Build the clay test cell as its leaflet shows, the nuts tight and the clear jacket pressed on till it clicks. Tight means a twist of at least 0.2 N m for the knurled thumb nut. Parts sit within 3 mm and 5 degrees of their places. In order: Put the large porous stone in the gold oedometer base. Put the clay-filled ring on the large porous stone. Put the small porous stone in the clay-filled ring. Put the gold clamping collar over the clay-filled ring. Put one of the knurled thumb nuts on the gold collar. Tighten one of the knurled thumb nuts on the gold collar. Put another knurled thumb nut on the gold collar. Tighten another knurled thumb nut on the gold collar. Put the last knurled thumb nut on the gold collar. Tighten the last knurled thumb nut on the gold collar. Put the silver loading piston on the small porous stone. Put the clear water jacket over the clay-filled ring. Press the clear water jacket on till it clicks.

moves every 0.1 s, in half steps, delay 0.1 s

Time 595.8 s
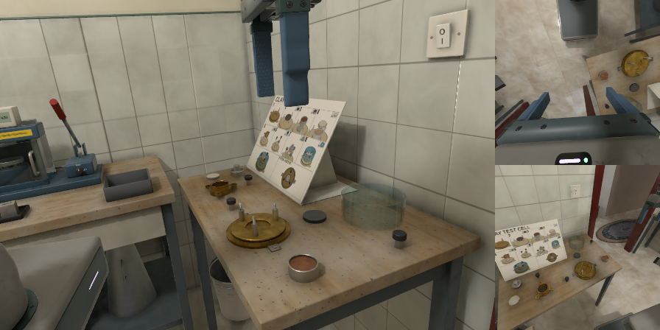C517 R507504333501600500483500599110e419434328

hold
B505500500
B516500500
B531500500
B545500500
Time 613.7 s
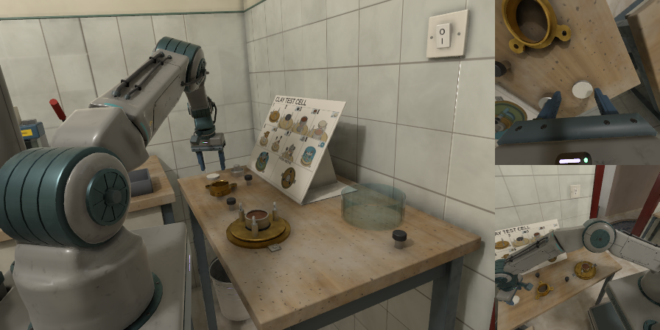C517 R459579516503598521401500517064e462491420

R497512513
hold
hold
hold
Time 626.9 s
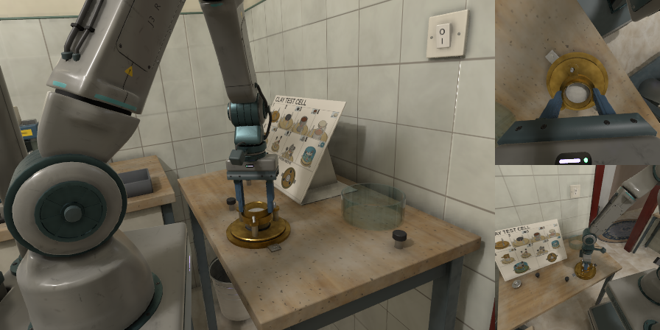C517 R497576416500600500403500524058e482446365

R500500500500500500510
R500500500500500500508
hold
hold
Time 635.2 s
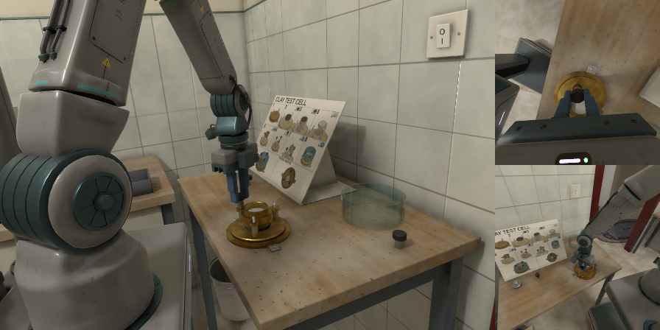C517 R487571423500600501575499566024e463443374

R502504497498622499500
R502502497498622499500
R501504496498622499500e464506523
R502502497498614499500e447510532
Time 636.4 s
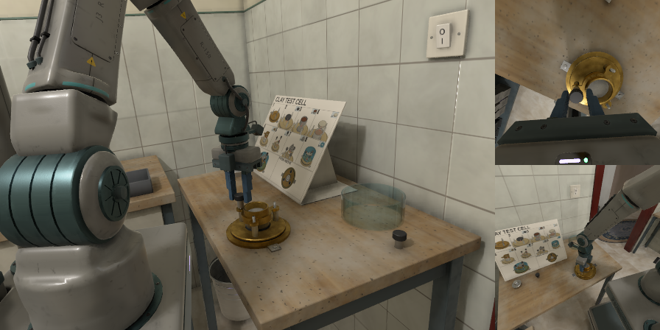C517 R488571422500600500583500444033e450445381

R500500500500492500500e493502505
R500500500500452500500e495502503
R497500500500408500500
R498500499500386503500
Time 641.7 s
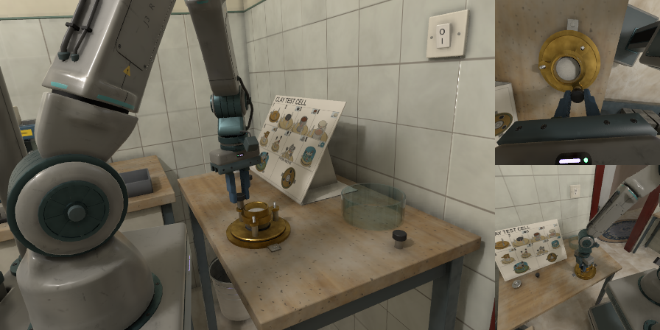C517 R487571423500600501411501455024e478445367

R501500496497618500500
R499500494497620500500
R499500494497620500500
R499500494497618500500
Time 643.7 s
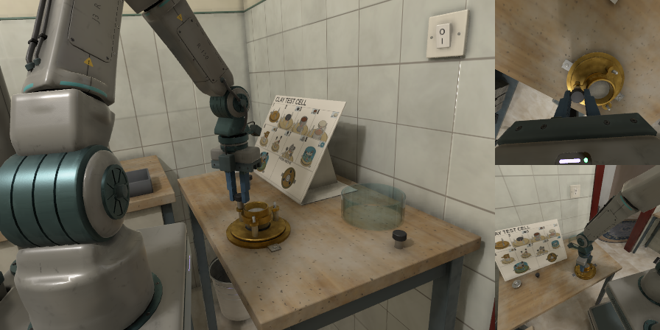C517 R487571423500600500584500446024e447445382

hold
R503498500500498500510
R503498500500498500509
hold
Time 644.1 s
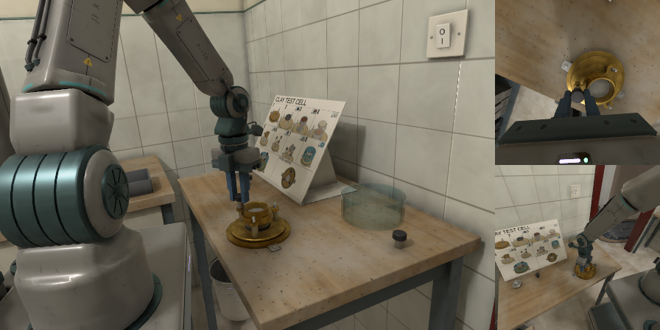C517 R487571423500600500583500444029e447445382

hold
R500500500498492499500
R500500500500452500500
R498500499500408500500
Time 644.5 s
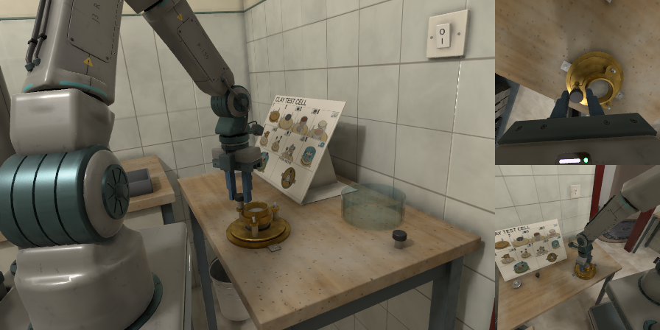C517 R488571422500600500584500445033e447445382

R501500498500386500500
R500500500500380500500
R500500500500380503500
R498500499500382503500
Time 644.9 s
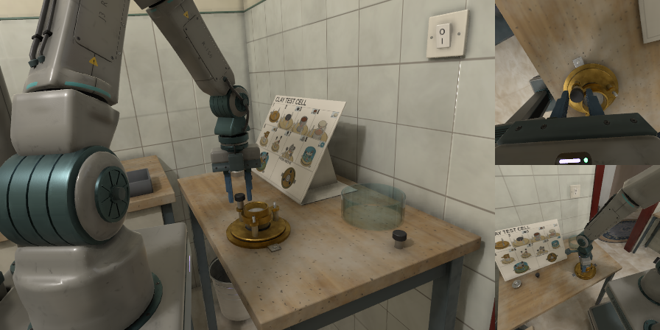C517 R487571423501600500599499517033e453444379

R500500500502382501500
R500500500500382500500
R500500500499382502500
R500500500499380502500
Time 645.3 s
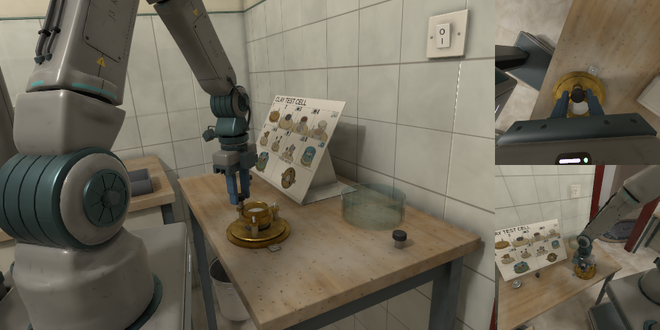C517 R487571423500600500551500586033e459443376

R500500500502380501500
R498500499502382501500
R498500499499382502500
R500500500499382502500
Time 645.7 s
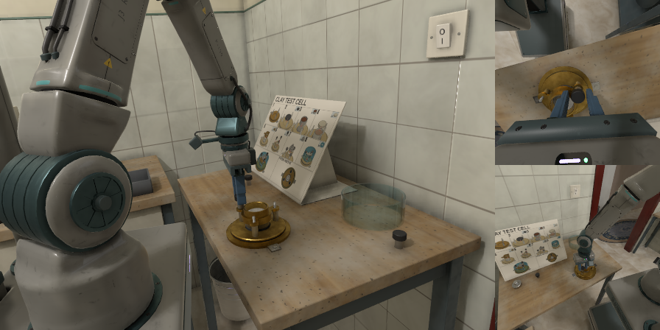C517 R487571423500600501468500595033e465443373

R500500500500382500500
R501500498502382501500
R500500500502380501500
R500500500499380502500e524504489
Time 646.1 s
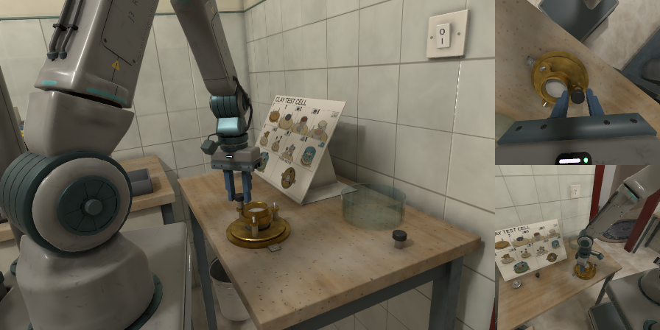C517 R487571422500600500407500537033e471444370

R498500499500382500500
R500500500500382500500
R501500498502382501500
R500500500500382503500
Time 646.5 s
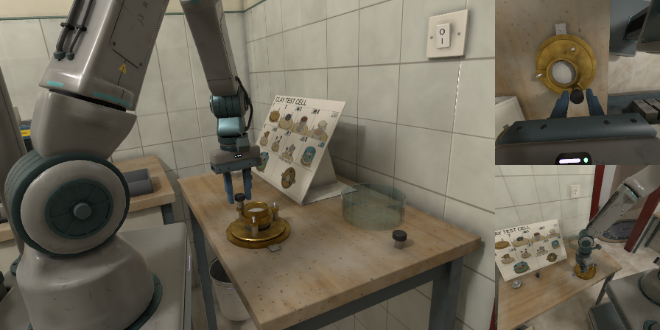C517 R487571422500600500412500453033e476445368

R500500500500382500500
R500500500500380500500
R500500500500380500500
R500500500502382501500
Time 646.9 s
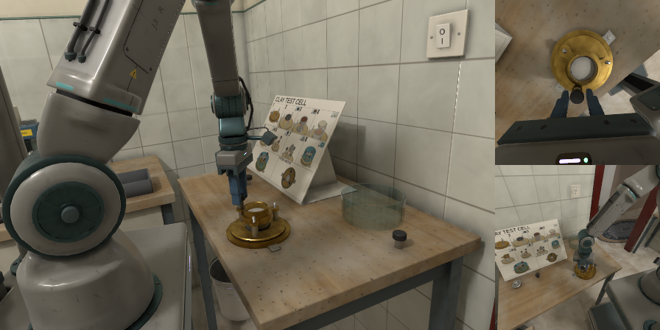C517 R487571423500600500478500402033e484447364

R500500500502382501500
R498500499500382500500
R500500500500382500500
R500500500499390502500
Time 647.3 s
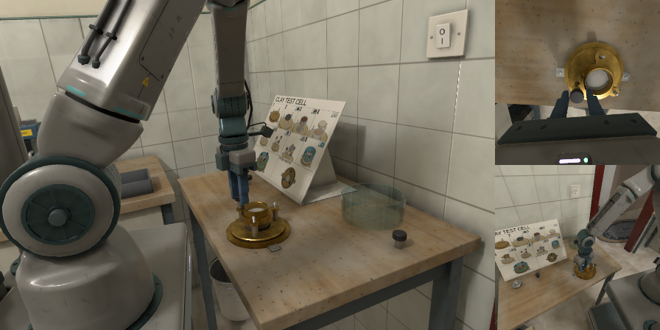C517 R487571422500600500560500420033e492450360

R500500500499430502500
R500500500502472501500
hold
hold
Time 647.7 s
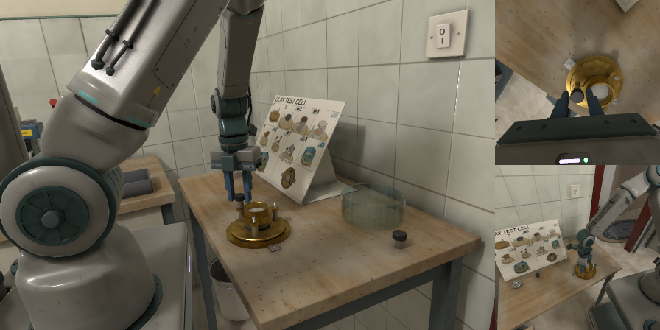C517 R488571423500600500592500461033e499454358

R500500500500502500485
hold
hold
hold
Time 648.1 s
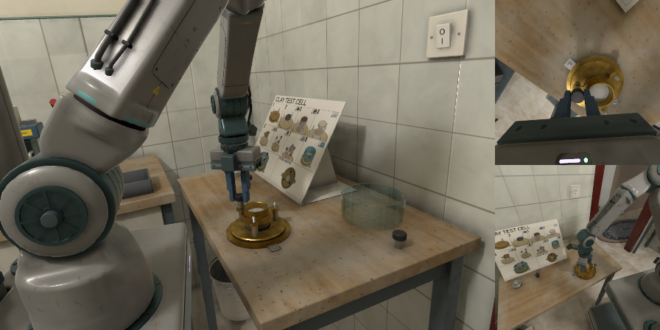C517 R487571423500600500592500461024e499454358

R500500500500508500492
R500500500498548499500
R500500500498592499500
R501500498498614499500
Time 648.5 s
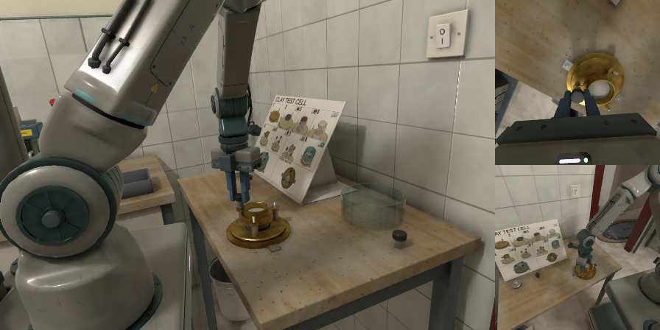C517 R487571423500600500581500441024e497453359

R501500498498618499500
R501500498498618499500
R501500498498618499500
R501500498498620499500
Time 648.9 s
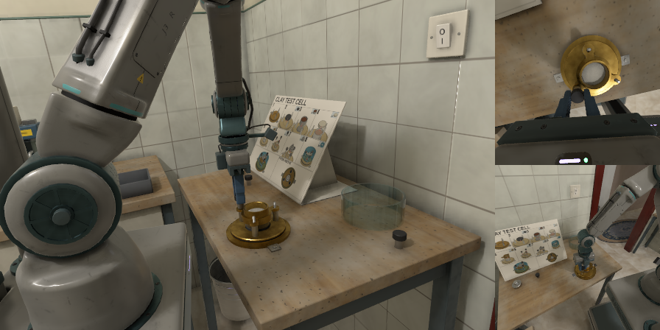C517 R487571423500600501509501400024e488448362

R501500498498620499500
R501500496497618500500
R501500496497618500500
R501500496497620500500
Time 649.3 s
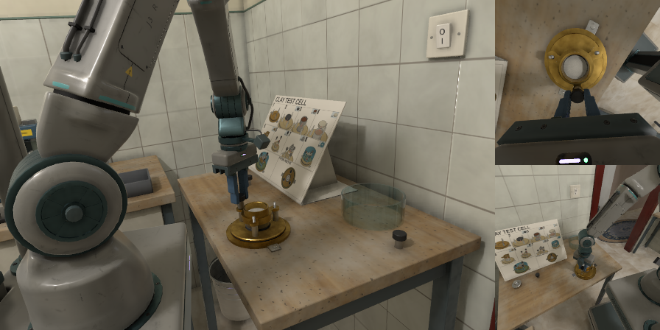C517 R487571423500600501430501428024e480446366

R501500496497620500500
R501500496497618500500
R501500496497618500500
R501500496497618500500
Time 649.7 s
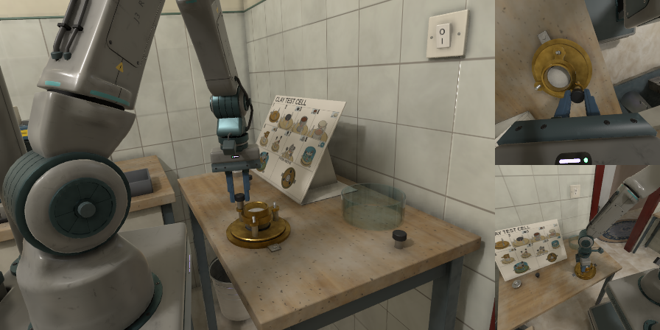C517 R487571423500600501400500507024e473444369

R501500496497618500500
R501500496497620500500
R501500496497620500500
R500500497497618500500
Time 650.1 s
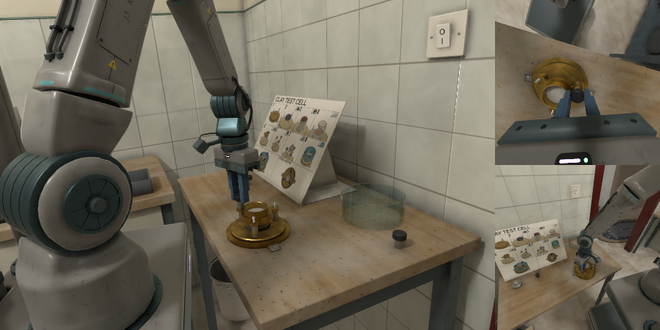C517 R487571423500600501441500581024e467443372

R500498497498618499500
R500498497498618499500
R500498497498618499500
R500498497498620499500
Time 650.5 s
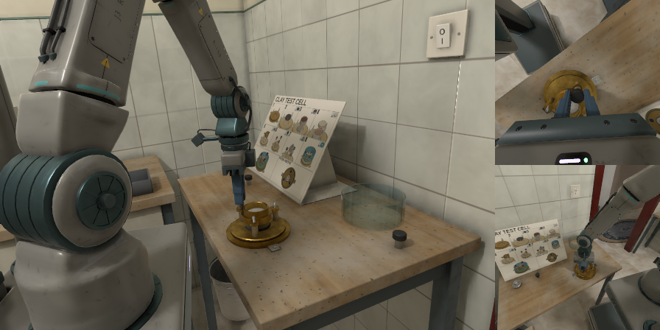C517 R487571423500600501522499597024e462443375

R500498497498620499500
R500498497498618499500
R501498498498618499500
R501498498498618499500
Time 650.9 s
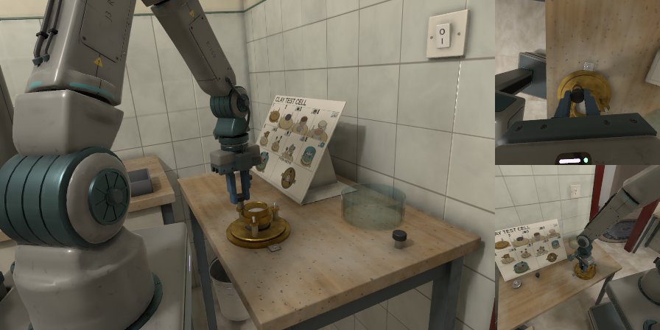C517 R487572423500600501589500546024e456444378

R501498498498618499500
R501498498498620499500
R501498498498612499500e460510522
R501498498498570499500
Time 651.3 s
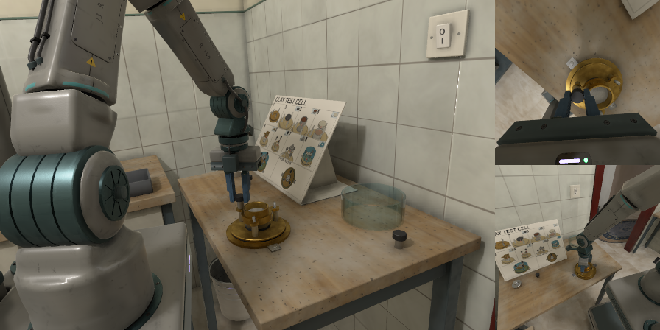C517 R487572423500600500593500463024e450445381

R501498498500526500500
hold
hold
R501498498500500500510
